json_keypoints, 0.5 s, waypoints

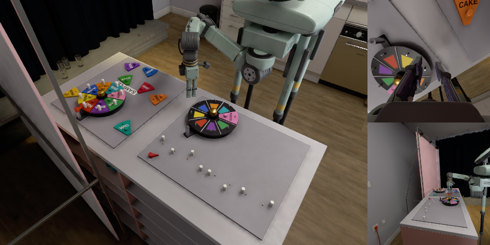R 509 -184 126, 0 1 -100, -65 -76 0, 30. Base. Camera 1235 345 855, -54 -43 -72, -61 79 -1
{"arm": {"points": [509.0, -185.2, 245.8, 524.9, -165.1, 125.9, 492.3, -203.5, 125.7]}, "base": [0.0, 0.0, 0.000]}

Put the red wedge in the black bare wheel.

{"arm": {"points": [532.5, -375.5, 217.6, 539.9, -351.5, 97.6, 524.4, -399.4, 97.7]}}
